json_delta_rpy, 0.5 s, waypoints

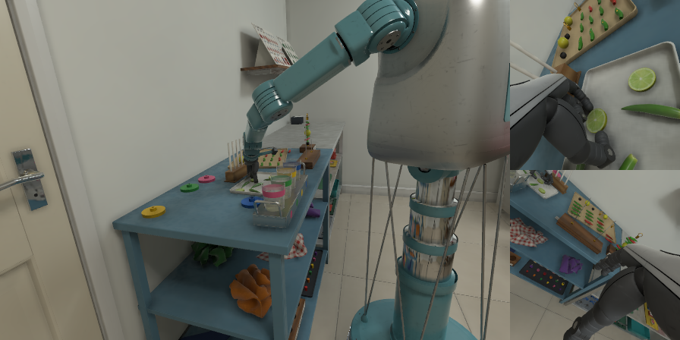R 338 -344 252, 0 0 -100, 87 50 0, 96, tips 15 -12 123, 21 106 124, 4 106 125. L 568 310 0, -2 1 -100, -96 28 3, 24, tips 17 -20 106, 17 -73 107, 6 -43 74. Base. Camera -415 831 378, 84 -46 -28, -49 -87 -7

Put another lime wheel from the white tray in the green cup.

{"right": {"position": {"x": 0.0, "y": 0.3, "z": 0.2}, "thumb": {"thumb_x": -0.1, "thumb_y": 0.0, "thumb_z": 0.0}}, "left": {"position": {"x": -1.0, "y": 0.4, "z": -1.6}, "rotation": {"roll": 0.1, "pitch": 0.2, "yaw": 0.0}, "grip": 0.14, "thumb": {"thumb_x": 0.9, "thumb_y": -7.3, "thumb_z": -1.0}, "index": {"index_x": 1.1, "index_y": 6.9, "index_z": -1.2}, "middle": {"middle_x": 0.0, "middle_y": 0.0, "middle_z": -3.0}}, "base": {"forward": 0.0, "left": 0.1, "turn_left": 0.0}}
